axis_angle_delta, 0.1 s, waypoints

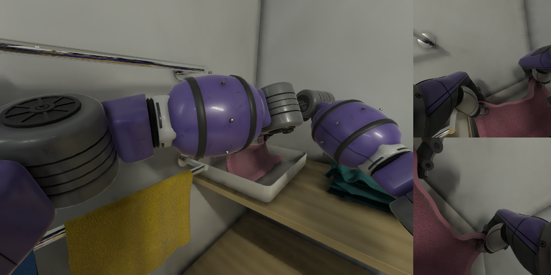R 776 -195 1231, 52 -5 -85, 70 59 39, 0, tips 15 39 126, 23 50 126, 8 51 126, -10 43 56. L 645 -74 1244, 52 -5 -85, -70 -59 -39, 0, tips 14 -36 126, 23 -49 125, 7 -49 126, -10 -43 55. Base. Head 0 15. Camera 167 0 1396, 97 0 -26, 0 -100 0

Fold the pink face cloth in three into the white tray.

right position: 0.6 1.1 -1.0; rotation: -0.60 0.80 -0.01 0.9; gripper: 0.1; thumb: 0.2 2.3 -0.9; index: -0.2 -0.9 -0.4; middle: -0.2 -0.9 -0.5; ring: 0.0 -0.1 0.0
left position: 1.1 1.1 -1.0; rotation: -0.75 0.66 -0.04 0.6; thumb: 0.3 -2.4 -0.8; index: -0.3 0.9 -0.4; middle: -0.2 1.0 -0.5; ring: 0.0 0.1 0.1
base: -0.1 0.0 0.0
head: 0.0 0.1
